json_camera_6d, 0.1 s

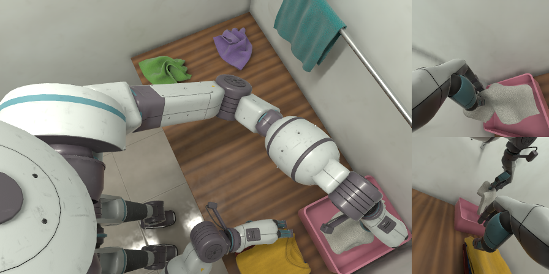R 210 296 935, 46 26 85, 88 -21 -42, 45, tips 21 25 153, 30 91 155, 6 91 155. L 470 243 816, 30 14 94, -76 -56 33, 6, tips 17 -38 154, 29 -63 155, 4 -64 156. Base. Camera 1148, 0 -33 -94
{"right": {"position": [0.210, 0.296, 0.935], "rotation": [-0.065, -0.942, 0.328, 0.883, -0.208, -0.421], "gripper": 0.045, "thumb": [0.021, 0.025, 0.153], "index": [0.030, 0.091, 0.155], "middle": [0.006, 0.091, 0.155]}, "left": {"position": [0.470, 0.243, 0.816], "rotation": [-0.572, 0.818, 0.061, -0.763, -0.558, 0.327], "gripper": 0.006, "thumb": [0.017, -0.038, 0.154], "index": [0.029, -0.063, 0.155], "middle": [0.004, -0.064, 0.156]}, "base": [0.000, 0.000, 0.000]}

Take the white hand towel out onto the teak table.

{"right": {"position": [0.210, 0.296, 0.935], "rotation": [-0.065, -0.942, 0.328, 0.883, -0.208, -0.421], "gripper": 0.046, "thumb": [0.021, 0.025, 0.153], "index": [0.030, 0.091, 0.155], "middle": [0.006, 0.091, 0.155]}, "left": {"position": [0.460, 0.239, 0.802], "rotation": [-0.505, 0.862, 0.038, -0.815, -0.491, 0.309], "gripper": 0.000, "thumb": [0.025, -0.075, 0.140], "index": [0.029, -0.041, 0.144], "middle": [0.007, -0.050, 0.149]}, "base": [0.000, 0.000, 0.000]}
